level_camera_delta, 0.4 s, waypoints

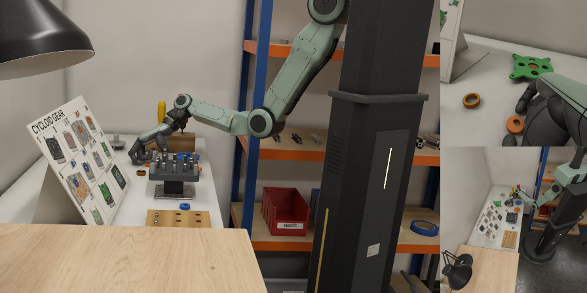R -216 488 1486, 6 89 -45, -100 4 -4, 26, tips 22 25 129, 22 86 130, 8 53 84, -13 49 75. Base. Camera 487, 2 26 97, 100 -7 0

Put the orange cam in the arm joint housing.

R500492500501505499501t500501500i500501501m500500505r500499504 B500500500
